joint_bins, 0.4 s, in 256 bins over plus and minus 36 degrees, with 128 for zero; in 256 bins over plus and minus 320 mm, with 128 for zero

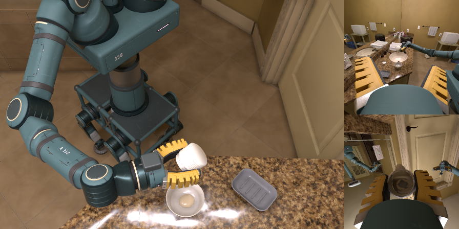R joints 67 98 107 80 134 -61 112, 655 -297 268, 46 88 -5, -89 46 0, 49. L joints 21 19 3 100 65 83 51, 541 195 470, 18 -98 -7, -98 -18 -11, 87. Torso joints 216. Camera 834 -550 890, -39 42 -82, 72 70 2

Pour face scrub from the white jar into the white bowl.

128 128 128 128 128 128 128 116 128 128 128 128 128 128 128 254 128
